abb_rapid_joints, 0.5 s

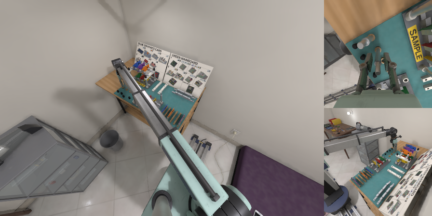R joints -66 89 279 273 0 -80 1, 474 958 103, 7 14 -99, 91 -41 0, 30. Torso joints 647. Base. Camera 15 210 826, 47 32 -82, 56 -83 0
MoveAbsJ [-66.2,89.5,278.7,272.9,-0.3,-80.3,0.5], vmax, fine, tool0;
g_MoveTo 29.7;
Set_torso [647.1];
Set_base [0.0,0.0,0.0];

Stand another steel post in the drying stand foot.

MoveAbsJ [-66.2,89.2,278.7,272.9,-0.2,-80.1,0.0], vmax, fine, tool0;
g_MoveTo 0.0;
Set_base [0.1,-0.2,0.0];
